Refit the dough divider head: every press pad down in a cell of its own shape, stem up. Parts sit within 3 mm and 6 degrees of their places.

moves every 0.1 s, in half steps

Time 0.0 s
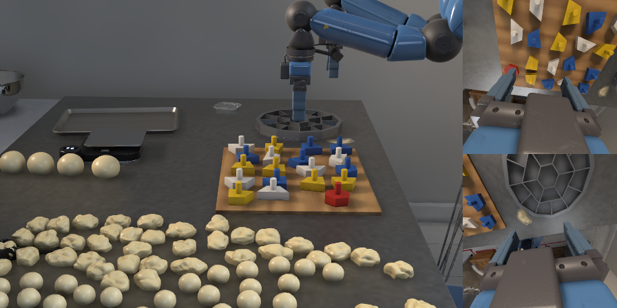C519 R577612762500600500507500600094e652576744 L541611649500600500507500600094e620565637

hold
B500501504
B502504514
B503508528
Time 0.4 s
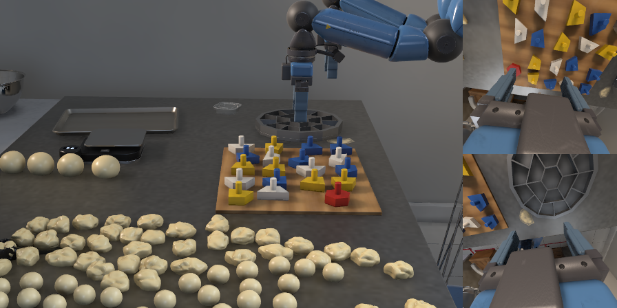C519 R574612758500600500504500600094e650576742 L542611644500600500504500600094e620565635

B504512541
B505516553
B507519562
B507520568
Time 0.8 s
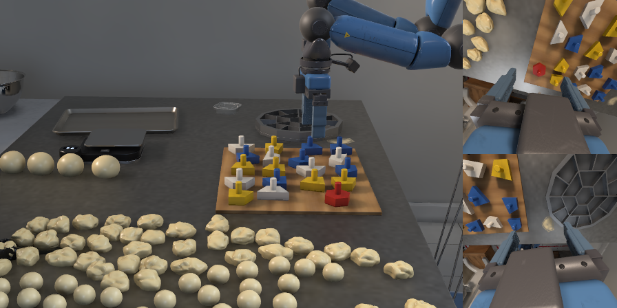C519 R560612729500600500487500599094e639576728 L548612611500600500487500599094e626565618

B506521571
B506521572
B506520570
B506519566
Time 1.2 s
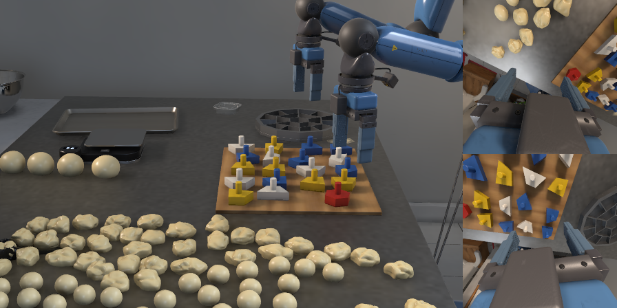C519 R550612690500600500465500594094e627576706 L564612572500600500466500594094e638565596

B506517558
B505514548
B504510537
R500500504 B502507524
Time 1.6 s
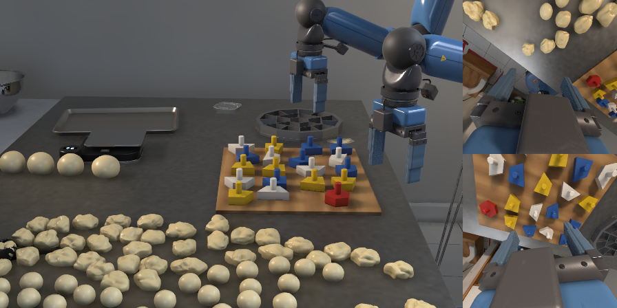C519 R548611664500600500453500588094e621576690 L578612549500600501453499588094e650565582

B501503510
hold
hold
hold
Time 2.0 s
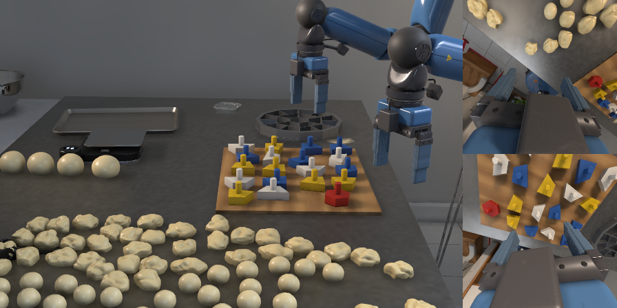C519 R548612664500600500452500588094e621576688 L579611549500600500452500588094e651565581

hold
hold
hold
hold
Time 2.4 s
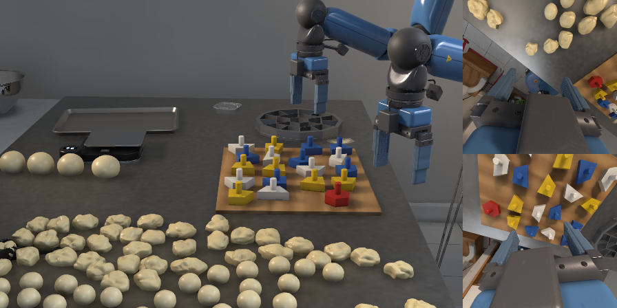C519 R548612663500600500452500588094e621576688 L579612548500600500452500588094e651565581

hold
hold
R503504523500502500460
R508510548500504500460
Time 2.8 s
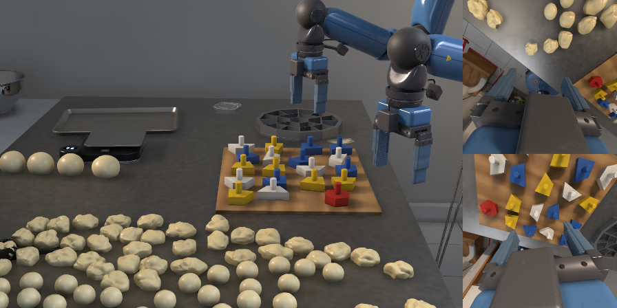C519 R549612667500600500453500588094e622576689 L579612549500600500452500588094e651565581

R512516573500504500460
R516518591500506500500
R517518597500508500460
R514520597500506500460
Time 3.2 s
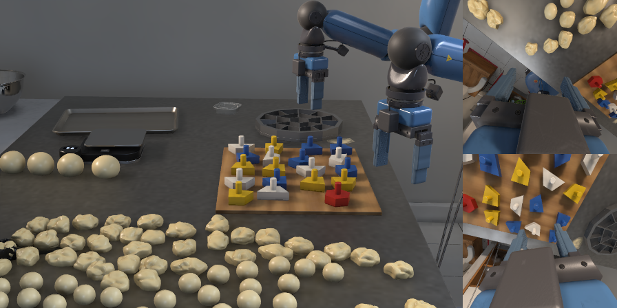C519 R552616686500600499457501590051e628578694 L579612549500600500452500588094e651565581

R514520597502506501472
R515520591503508499500
R511514570
R509508546500502500500
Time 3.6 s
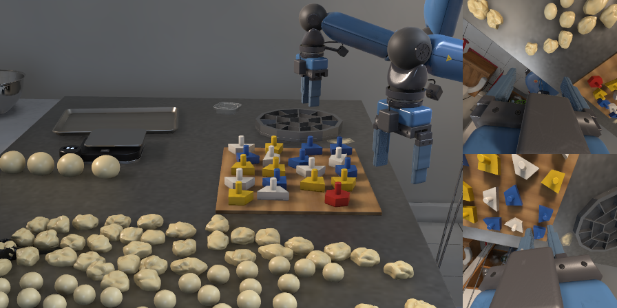C519 R555620704500600499461501592031e632578697 L579612549500600500452500588094e651565581

R505504524500502500500
hold
hold
hold
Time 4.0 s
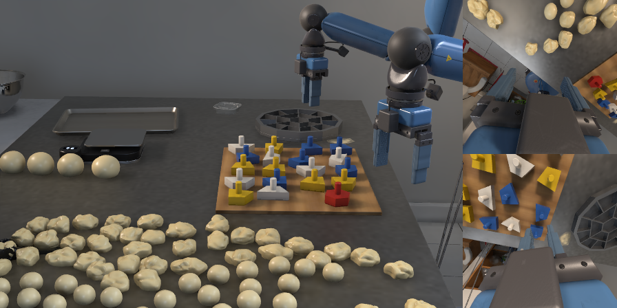C519 R555620706500600499462501592031e633578697 L579612549500600500452500588094e651565581

hold
R500500500 L500500500
R500510500e500510500 L500508500e500510500
R500524500e500526500 L500524500e500526500
R500538500e500538500 L500540500e500538500
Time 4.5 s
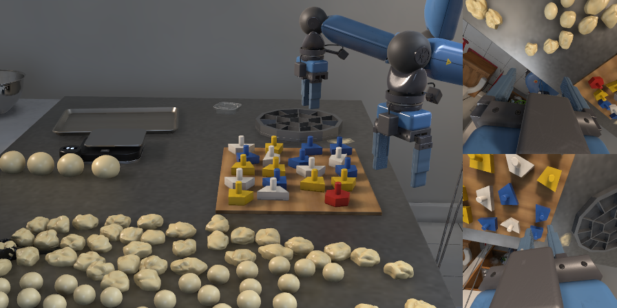C519 R555623706500600500462501592031e633581697 L579614549500600500452500588094e651567581

R500548500e503542499 L500550500e502542501
R500550500e503542499 L500550500e502542501
R500544500e500540500 L500542500e500542500
R500540500e500540500 L500538500e500540500
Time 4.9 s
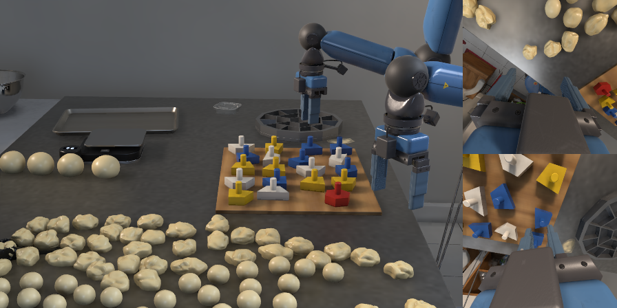C519 R555634706500600500462500592031e633590697 L579625549500600500452500588094e651577581

R500538500e500540500 L500538500e500540500
R500532500e500540500 L500532500e500540500
R500518500e498532499 L500518500e498532499
L500504500
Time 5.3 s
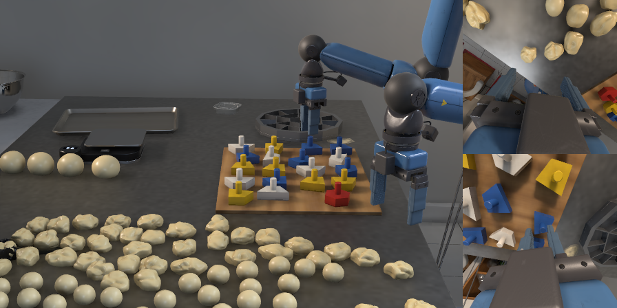C519 R555641706500600500462501592031e633598697 L579632549500600500452500588094e651585581

hold
hold
hold
R502502501
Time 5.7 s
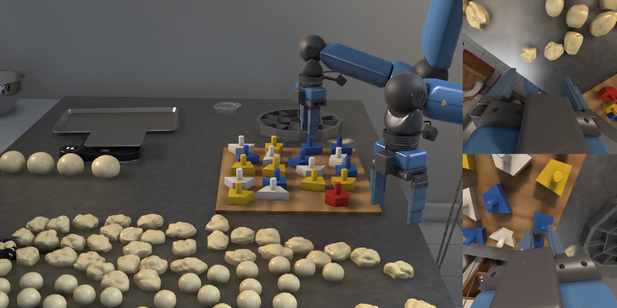C519 R555641706500600500462500592031e633598697 L579632549500600500452500588094e651585581

R504506505502500501500
R506512510
R504522509
R503530506
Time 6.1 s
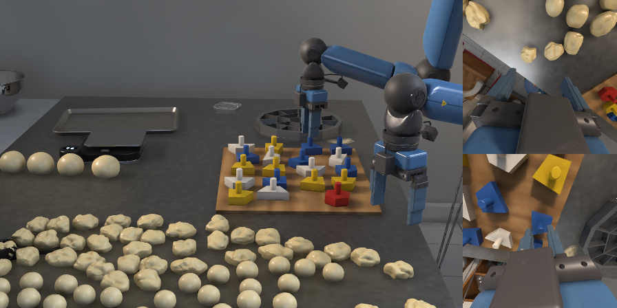C519 R556644707500600500462500592031e634599697 L579632549500600500452500588094e651585581

R502532501
R500528500500500500476
R500518500
hold
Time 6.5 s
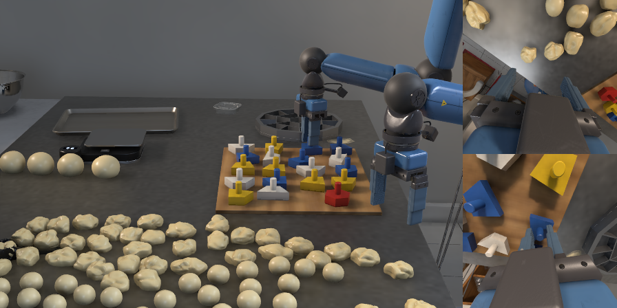C519 R556649707500600500462500592021e635599697 L579632549500600500452500588094e651585581

hold
R500500500
hold
hold
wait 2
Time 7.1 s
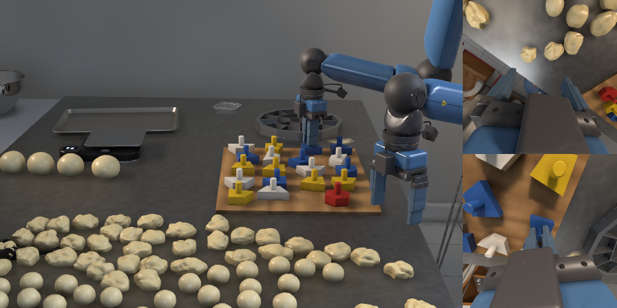C519 R556650707500600500462500592014e635599697 L579632549500600500452500588094e651585581

R500472500
R502444501
R499434511500504500500
R494438524500508500500
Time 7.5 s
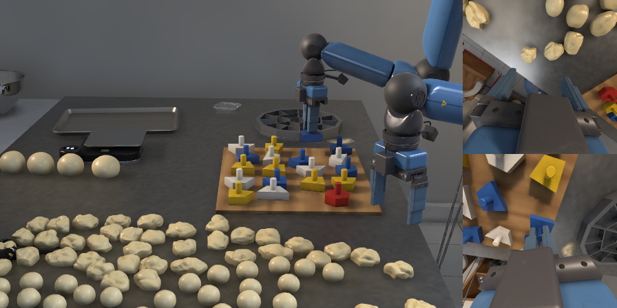C519 R556638709499600500464500593014e633599697 L579632549500600500452500588094e651585581

R488456550500516500500
R483480575501526498500
R478494589500530500500
R479498591500530500500
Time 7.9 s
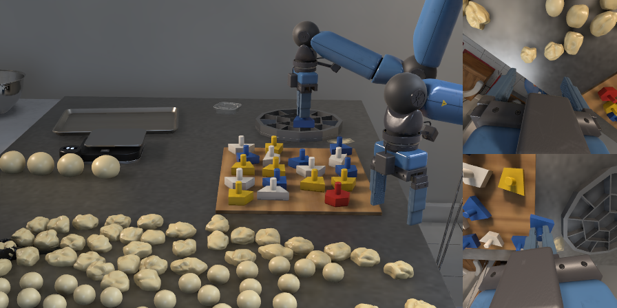C519 R552634726500600500482500598014e626597701 L579632549500600500452500588094e651585581

R479498591500530500500
R480498589502532501500
R480500585503530499500
R483502575503526499500
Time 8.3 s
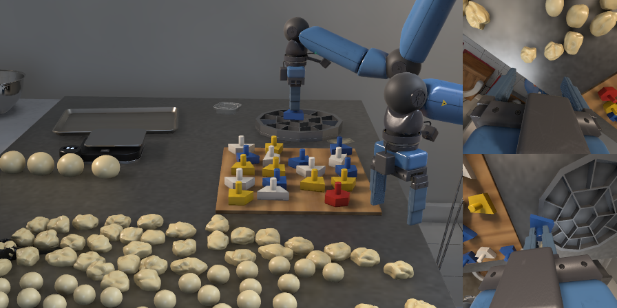C519 R547634745501600500505500600014e617594709 L579632549500600500452500588094e651585581

R487510552502516501500
R493524528500508500500
R499536511500504500500
R500540500
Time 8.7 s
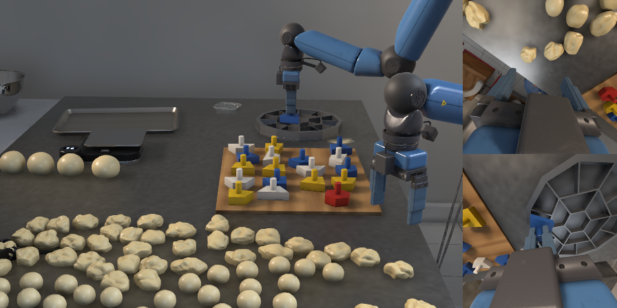C519 R546640751500600500512500599014e614593713 L579632549500600500452500588094e651585581

R501530498
R501514498
hold
hold
hold
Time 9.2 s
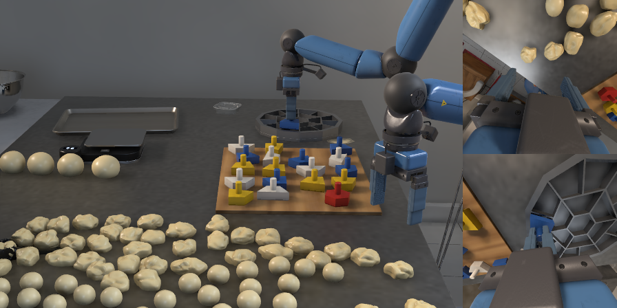C519 R546643750500600500511500599014e615593712 L579632549500600500452500588094e651585581

hold
hold
R500498500
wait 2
R500500500
R500502500
R500506500
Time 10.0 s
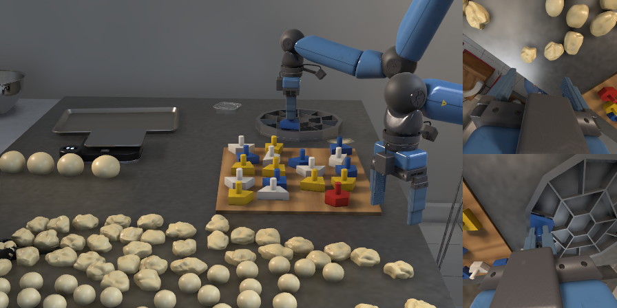C519 R545644750500600500511500599014e615593712 L579632549500600500452500588094e651585581

R500510500
R503510499
R503510499
R500510500
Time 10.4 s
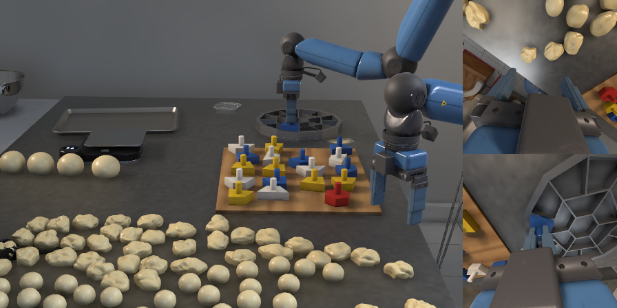C519 R546646750500600500511500599014e615593712 L579632549500600500452500588094e651585581

R500510500
R500510500
R500510500
R500508500500500500516
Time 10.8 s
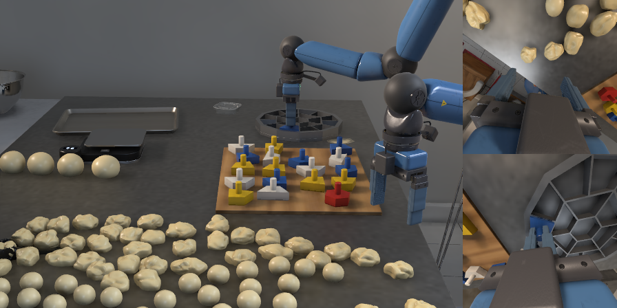C519 R546649750500600500511500599014e616593712 L579632549500600500452500588094e651585581

R500506500
hold
hold
hold
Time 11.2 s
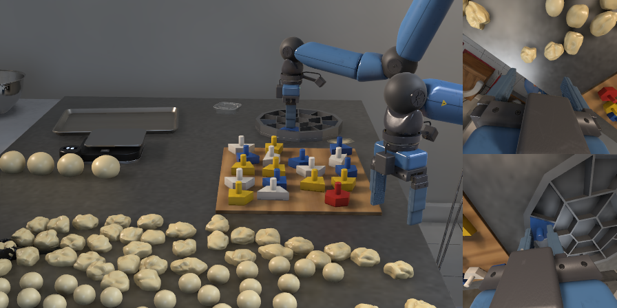C519 R546649750500600500511500599030e615593712 L579632549500600500452500588094e651585581

hold
hold
R502470501
R504442497
R513450480500502500500
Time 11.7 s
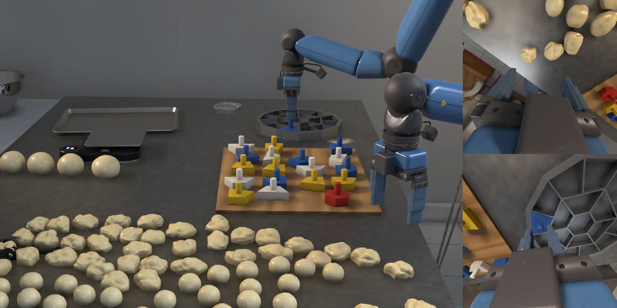C519 R546642750500600501512499599030e616593712 L579632549500600500452500588094e651585581

R527474460
R540492440500502500500
R550500427500504500500
R555504423500504500500
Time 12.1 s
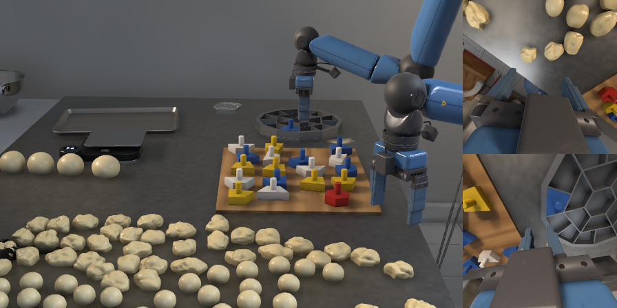C519 R556640736500600501514499599030e625597705 L579632549500600500452500588094e651585581

R555504423500504500500
R552504424498504499500
R552504424
R554504425498502499500
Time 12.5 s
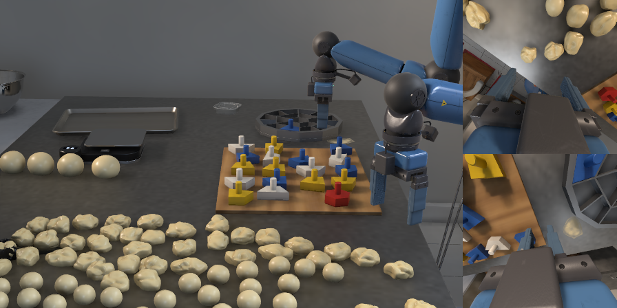C519 R567641719500600501516499599030e640599697 L579632549500600500452500588094e651585581

R553504426499504502500
R539504442
R526504462498502499500
R512502482
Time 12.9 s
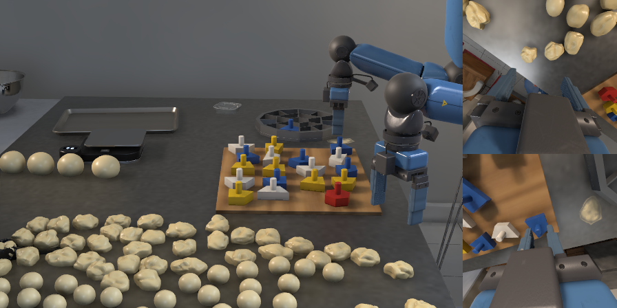C519 R575642707500600500519500598030e652599694 L579632548500600500452500588094e651585581

hold
hold
hold
R504504497
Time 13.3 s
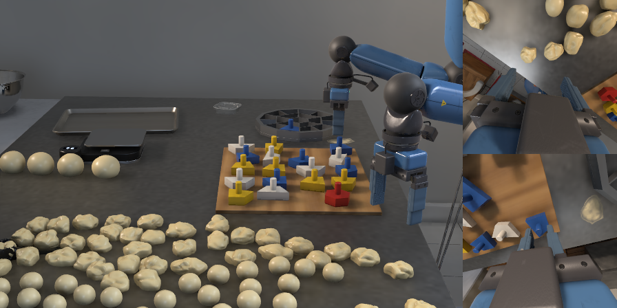C519 R575642707500600500519500598030e653599694 L579632549500600500452500588094e651585581

R506510494
R506518494
R502526497
R501530498
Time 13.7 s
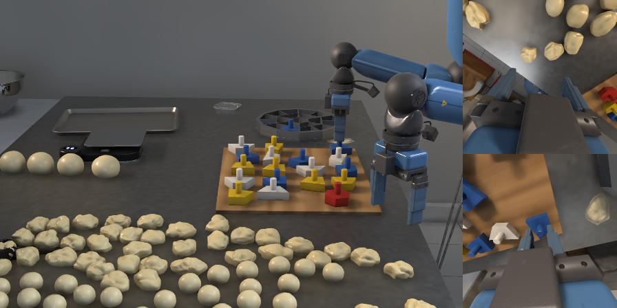C519 R576647706500600500519500598030e654599694 L579632549500600500452500588094e651585581

R502526501500500500477
R502516501
R500506500
R500502500
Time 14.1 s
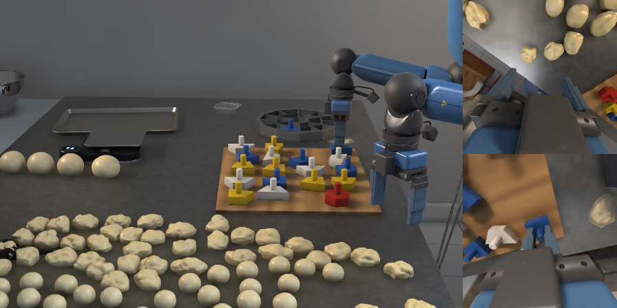C519 R576650706500600500519500598015e655599694 L579632549500600500452500588094e651585581

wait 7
R500502500
hold
hold
R500474500
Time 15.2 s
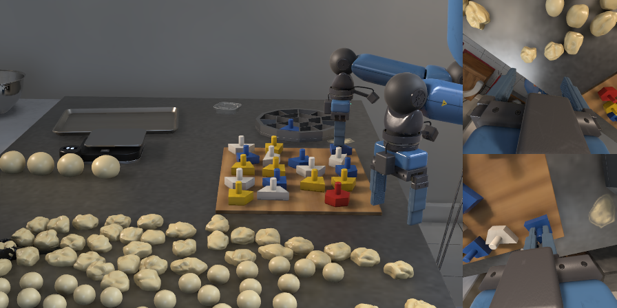C519 R576649706500600500519500598014e655599694 L579632549500600500452500588094e651585581

R501446503
R499434511500496500500
R497436526500492500500
R493456558500484500500
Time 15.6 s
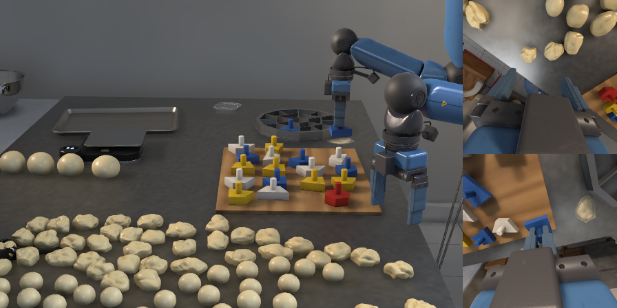C519 R576636711499600500514500599014e652599694 L579632548500600500452500588094e651585581

R491480586500476500500
R487494601501472498500
R485498604501472498500
R487500605500470500500
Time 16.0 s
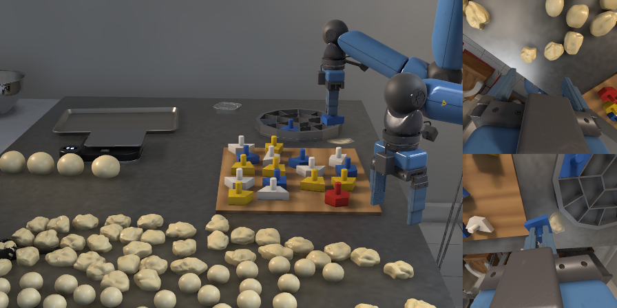C519 R573634733500600499493501600014e642599697 L579632549500600500452500588094e651585581

R488500603502470501500
R488500599503472499500
R490502588503476499500
R492512560502484501500
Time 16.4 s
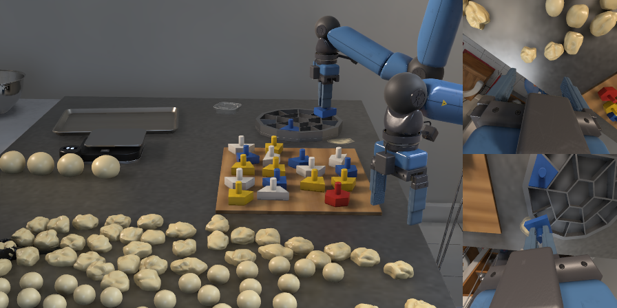C519 R571635753500600499474501596014e632598705 L579632549500600500452500588094e651585581

R496524532502490501500
R499536513
R501540503
R501530498
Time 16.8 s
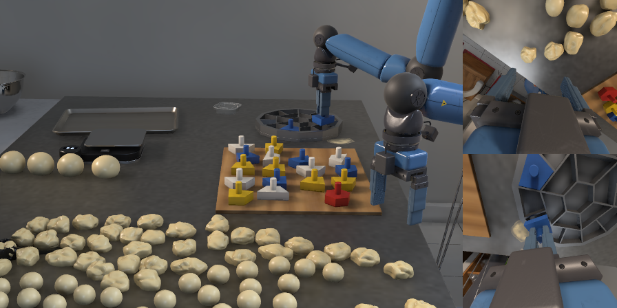C519 R570642755500600500471500596014e632598706 L579632549500600500452500588094e651585581

R498514499
hold
hold
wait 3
R503502499
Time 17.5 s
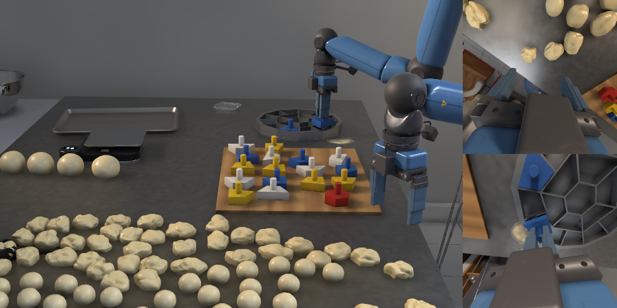C519 R570644755500600500471500596014e632598706 L579632549500600500452500588094e651585581

R503504499
R501508498
R500510500
R500510500
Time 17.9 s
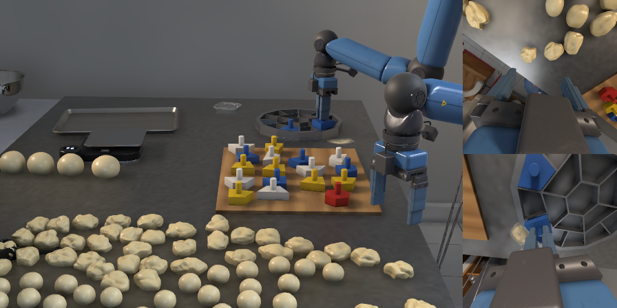C519 R570645755500600500471500596014e632598706 L579632549500600500452500588094e651585581

R500510500
R500510500
R500510500
R503510499
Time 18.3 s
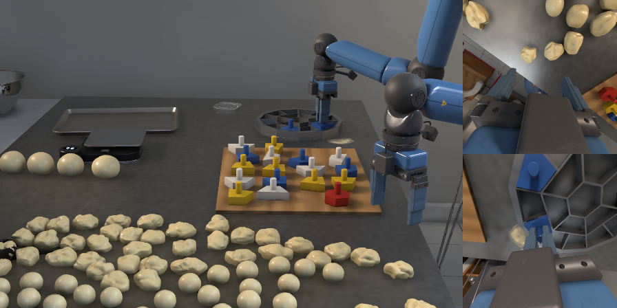C519 R570648755500600500471500596014e632598706 L579632549500600500452500588094e651585581

R503510499500500500516
R500508500
hold
R500500500
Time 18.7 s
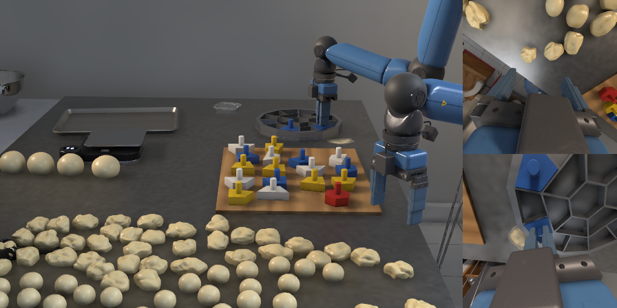C519 R570650755500600500471500596014e633598705 L579632549500600500452500588094e651585581

hold
hold
hold
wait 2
R500470500
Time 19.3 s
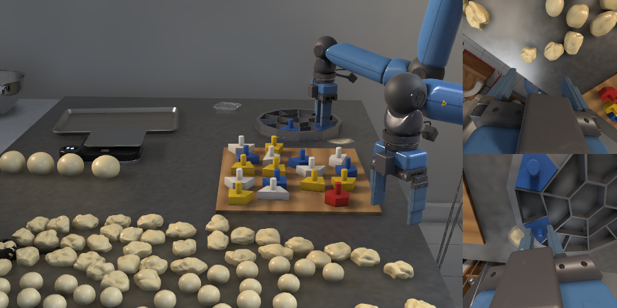C519 R570649755500600500471500596030e633598705 L579632549500600500452500588094e651585581

R497444496500502500500
R485452482500504500500
R468474464500506500500
R452490446500508500500
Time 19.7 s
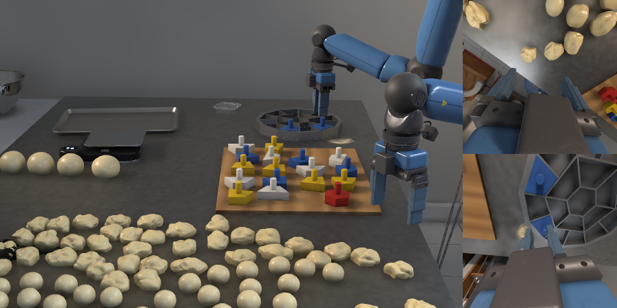C519 R567640751500600500474500596030e631598706 L579632549500600500452500588094e651585581

R442500436500510500500
R439502429498512499500
R439502429497512501500
R439502429499512502500
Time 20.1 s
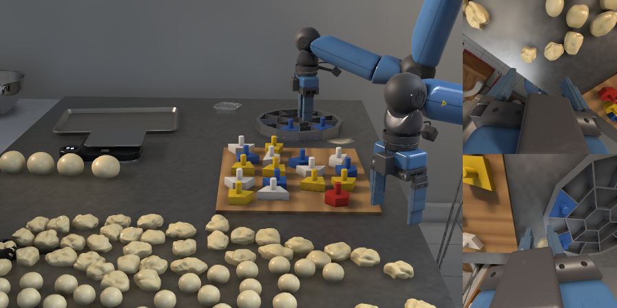C519 R554640736500600500482500598030e625597704 L579632549500600500452500588094e651585581

R439502429500512500500
R439502429500512500500
R441504430499512502500
R439502429499512502500
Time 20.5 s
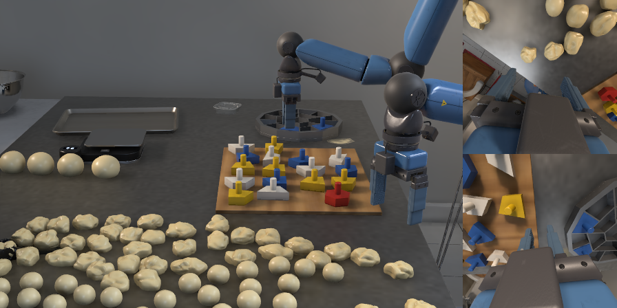C519 R540641720500600500491500600030e617595702 L579632549500600500452500588094e651585581

R441500433499512502500
R454502447499510502500
R469502465
R486500483500502500500
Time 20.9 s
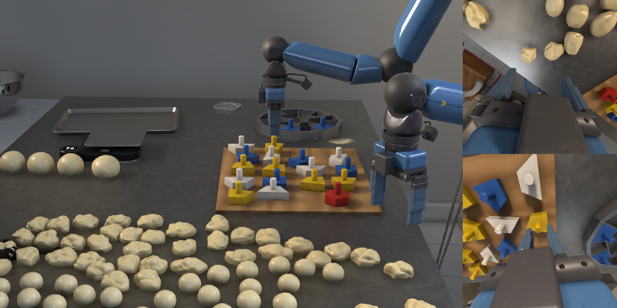C519 R530642708500600500498500600030e609592700 L579632548500600500452500588094e651585581

hold
hold
hold
R503518502
